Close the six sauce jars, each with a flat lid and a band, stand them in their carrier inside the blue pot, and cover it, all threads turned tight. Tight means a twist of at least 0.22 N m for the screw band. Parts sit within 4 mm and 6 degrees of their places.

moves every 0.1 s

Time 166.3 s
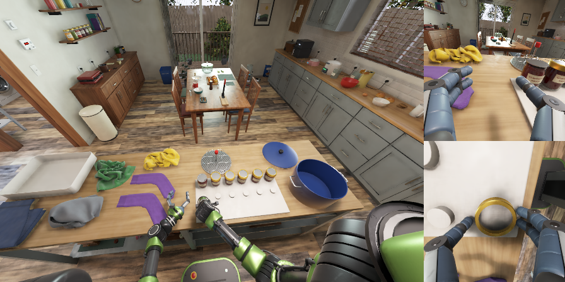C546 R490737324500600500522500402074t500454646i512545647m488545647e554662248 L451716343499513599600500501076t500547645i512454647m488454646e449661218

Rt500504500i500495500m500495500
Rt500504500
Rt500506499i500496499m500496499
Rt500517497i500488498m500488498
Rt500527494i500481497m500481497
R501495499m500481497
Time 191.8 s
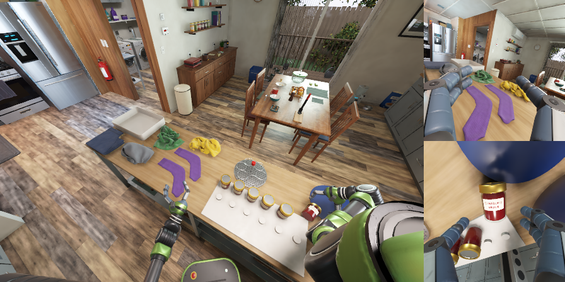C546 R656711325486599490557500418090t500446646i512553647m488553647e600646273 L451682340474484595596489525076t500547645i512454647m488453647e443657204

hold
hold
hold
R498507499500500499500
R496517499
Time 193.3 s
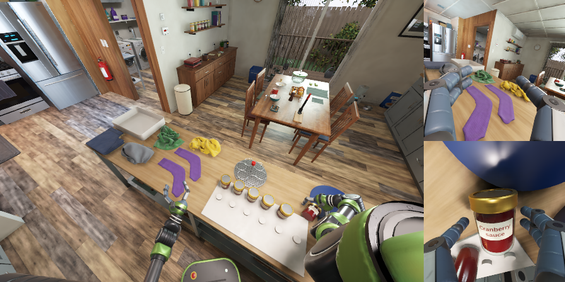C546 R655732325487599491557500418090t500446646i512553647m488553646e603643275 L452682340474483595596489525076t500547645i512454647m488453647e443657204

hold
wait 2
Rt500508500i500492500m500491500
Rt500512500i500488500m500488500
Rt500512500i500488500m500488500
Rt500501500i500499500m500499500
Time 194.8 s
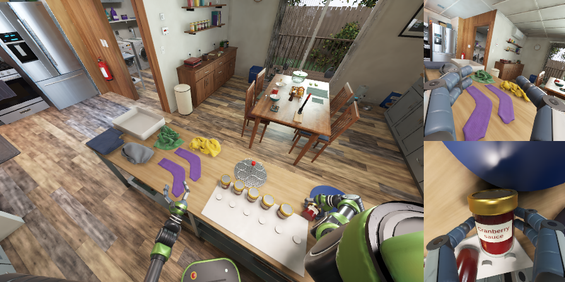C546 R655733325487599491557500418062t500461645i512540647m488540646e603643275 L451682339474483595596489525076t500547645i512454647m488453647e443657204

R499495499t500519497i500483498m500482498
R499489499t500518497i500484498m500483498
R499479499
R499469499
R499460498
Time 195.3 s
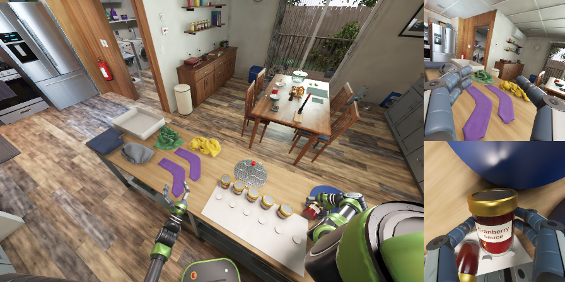C546 R655728325487599491557500418062t500460645i512540647m488540647e601645274 L451682339474483595596489525076t500547645i512454647m488453647e442657203

R499454498
R499452498
R499452499499500501500
R499453499
R499454499
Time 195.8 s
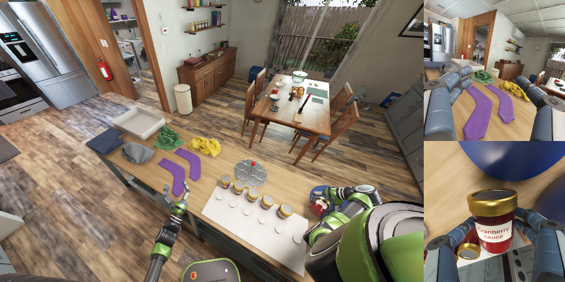C546 R655708325487599491557500418062t500460645i512540647m488540647e597648272 L451682339474483595596489525076t500547645i512454647m488453647e443657204

R499459499
R499466499
R499476499
hold
hold
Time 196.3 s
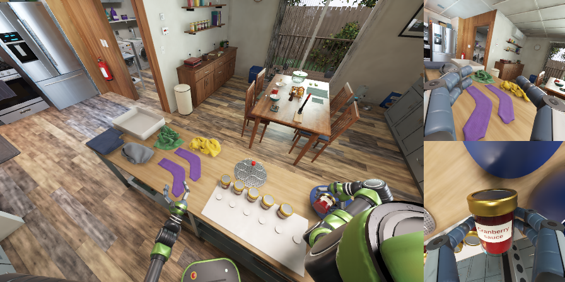C546 R655698325487599490557500418062t500460645i512540647m488540647e598648272 L451682339474483595596489525076t500547645i512454647m488453647e443657204

hold
hold
R493495500502499501500
R486493502504498502500
R476490504506496502500
R469488505508494502500
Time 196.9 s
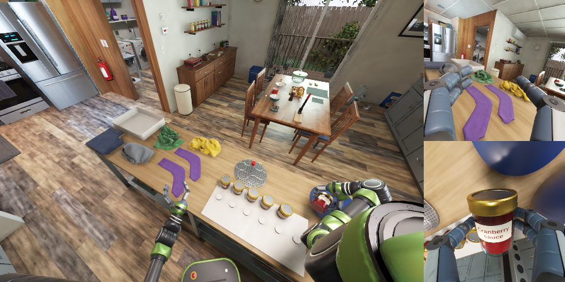C546 R651697326485599493559503419062t500460645i512540647m488540647e595649271 L451682339474483595596489525076t500547645i512454647m488453647e442657204

R460486506511492502500
R453485506514490502500
R448485506516489500500
R446486504517488499500
R444487502518487497500
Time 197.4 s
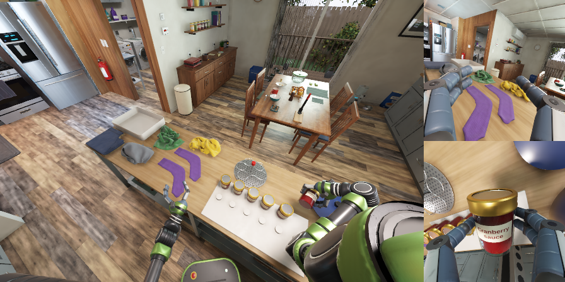C546 R633692329485598510569518430062t500460645i512540647m488540647e582656265 L451682339474483595596489525076t500547645i512454647m488453647e443657204

R443488501519486496500
R442489499520484495500
R442490498521483494500
R442492496521482493500
R442493495522481491500
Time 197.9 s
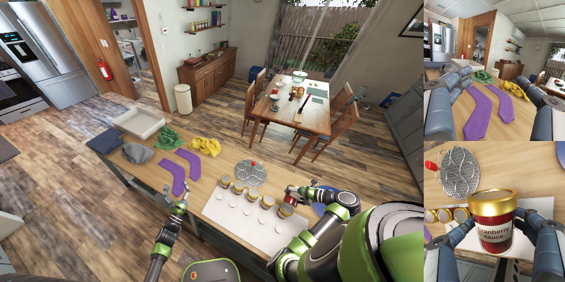C546 R610688330487593534584529454062t500461645i512540647m488540647e564661253 L452682340474483595596489525076t500547645i512454647m488453647e443657204

R442495494522480491500
R442496494523479490500
R442497493523479491500
R442497493524478491500
R443498493524477491500
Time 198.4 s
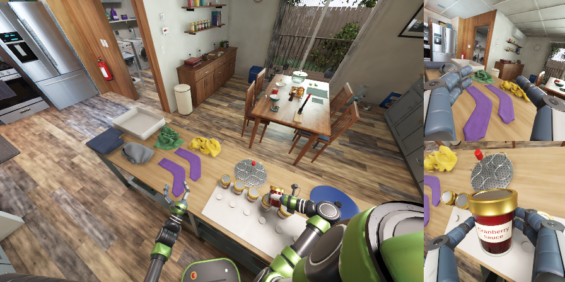C546 R584686328485578561597524493062t500461645i512540647m488540647e546661240 L452682340474483595596489525076t500547645i512454647m488453647e443657204

R444499494524476492500
R445501495524476493500
R445503496524476495500
R445505497523476497500
R445506498523476499500
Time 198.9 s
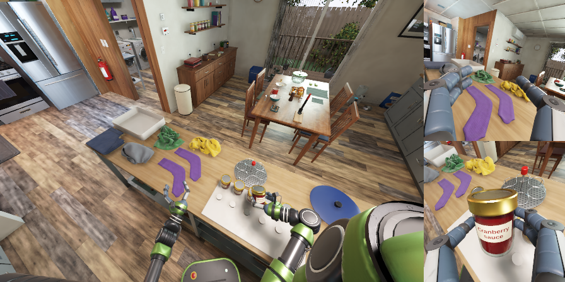C546 R561687327467556576594511532062t500461645i512540647m488540647e537658229 L452682340474483595596489525076t500547645i512454647m488453647e443657204

R445508499522477502500
R446510499522478504500
R446514499520480505500
R447517498519483506500
R448521497517485507500
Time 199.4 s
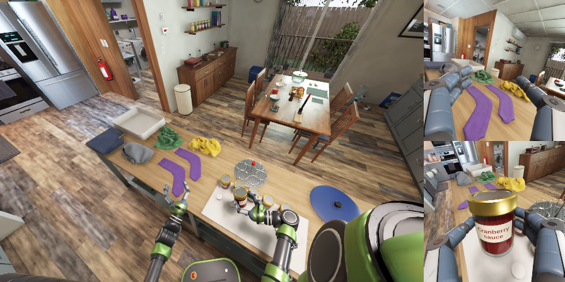C546 R538692327442531576580503560062t500460645i512540647m488540647e540658224 L452682340474484595596489525076t500547645i512454647m488453647e443657204

R449523496516488508500
R451526495513490508500
R454527494511493508500
R461525493509495506500
R468522492507497505500
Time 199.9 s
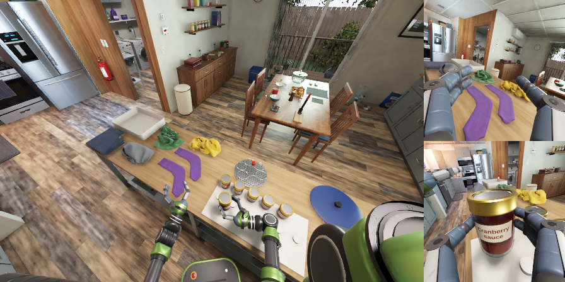C546 R520702325432512572573500569062t500460645i512540647m488540647e547658223 L452682340474484595596489525076t500547645i512454647m488453647e443657204

R477517494505498503500
R484513495
R491508497
R495504498
hold
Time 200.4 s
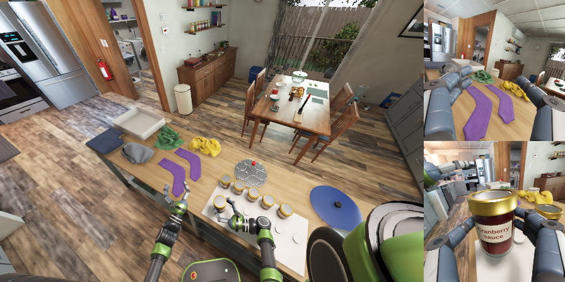C546 R513707323430507571571499570062t500460645i512540647m488540647e550659223 L452682340474483595596489525076t500547645i512454647m488453647e443657204

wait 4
R501499500
hold
hold
hold
R501504499
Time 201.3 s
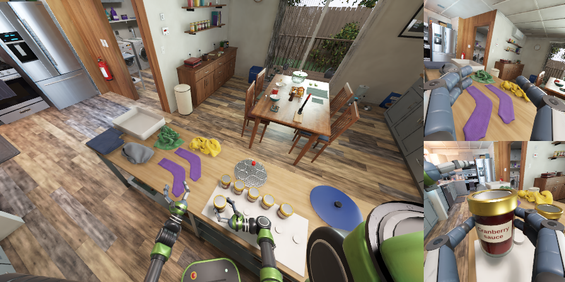C546 R514707324430507571571499570062t500460645i512540647m488540647e550659224 L452682340474483595596489525076t500547645i512454647m488453647e443657204

R501510498
R501520498501500501500
R500527498
R500533498
R500535498500499500500
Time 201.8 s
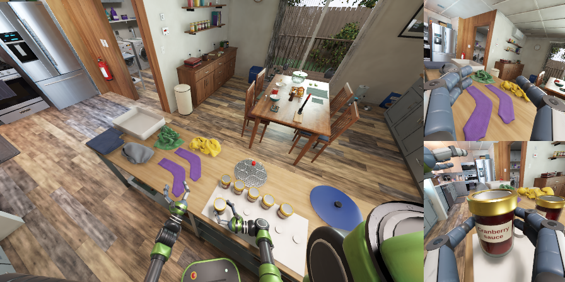C546 R514717323430506571571499570062t500460645i512540647m488540647e551660228 L452682340474484595596489525076t500547645i512454647m488453647e443657204

R500533498
R501528499
R501521499
R500515499
R500509499
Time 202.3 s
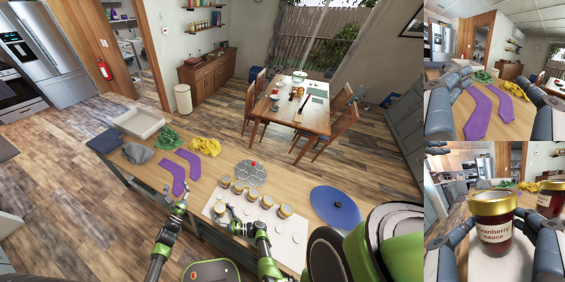C546 R514727323430506571571499571062t500460645i512540647m488540647e553661237 L452682340474484595596489525076t500547645i512454647m488453647e443657204

hold
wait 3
Rt500509499i500492499m500492499
Rt500501500i500500501m500499500
R500499499t500499500i500502500m500501500
Rt500497500i500503500m500503500
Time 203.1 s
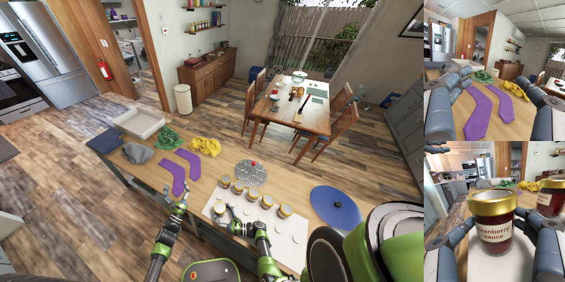C546 R514728323430506571571499571065t500459645i512542647m488541647e553661238 L452682340474483595596489525076t500547645i512454647m488453647e443657204

R500498499t500496500i500503500m500503500
Rt500491500i500507500m500508500
R500498499t500488500i500510500m500510500
R501497499t500491500
R505495495
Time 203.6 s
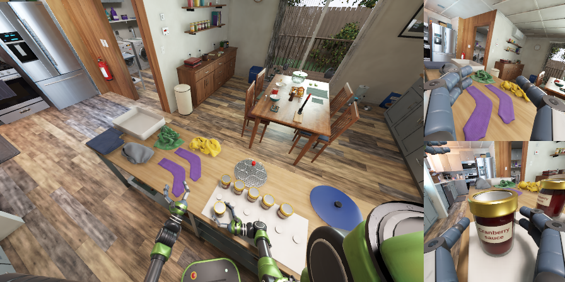C546 R514727323430506571571499571088t500447645i512552647m488552647e553661238 L452682340474483595596489525076t500547645i512454647m488453647e443657204

R510490489
R516481482
R519471478
R517460481
R512454487
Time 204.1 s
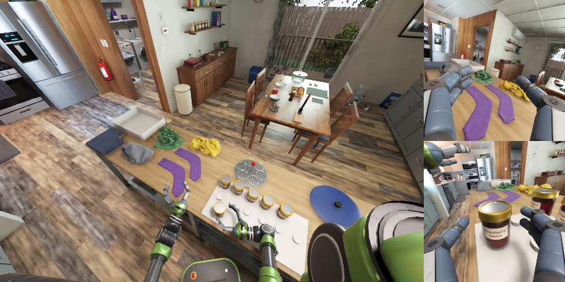C546 R520717316430507571571499571089t500446645i512553647m488553647e548660228 L452682340474483595596489525076t500547645i512454647m488453647e443657204

R507457492
R504466496
R502479498
hold
hold
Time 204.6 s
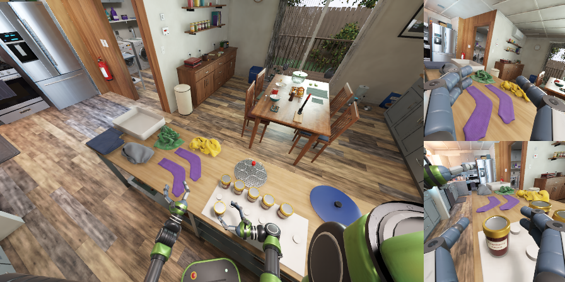C546 R522706315430507571571499571089t500446645i512553647m488553647e543657221 L452682340474483595596489525076t500547645i512454647m488453647e443657204

R500499499
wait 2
R500495499t500505500i500496500m500495500
R500490500
R500486500i500496500m500496500
R500486500t500507500i500495500m500495500
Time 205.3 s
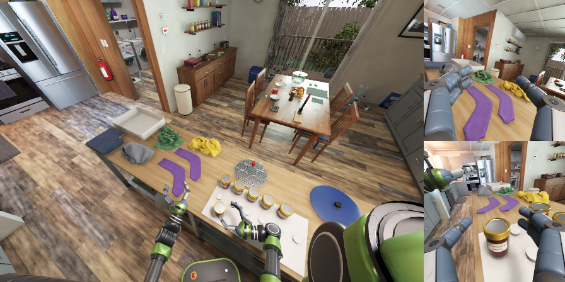C546 R522704315430506571571499571081t500450645i512550647m488549647e543657220 L452682340474483595596489525076t500547645i512454647m488453647e443657204

R500489499t500501500i500498500m500499500
Rt500499500
Ri500501500
Rm500501500
R500500500
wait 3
R500500500
hold
